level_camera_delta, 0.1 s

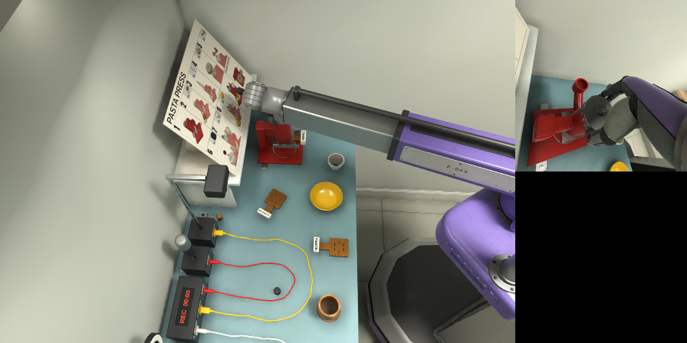R -36 1003 828, -1 100 0, 70 1 71, 62, tips 16 9 122, 24 86 123, 6 86 123, -8 29 64, -17 31 56. Base. Camera 1992, -10 85 52, 99 12 0

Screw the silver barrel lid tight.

R500499500500540499485t501520497i499488500m500489498r500500500l501500501 B500500500
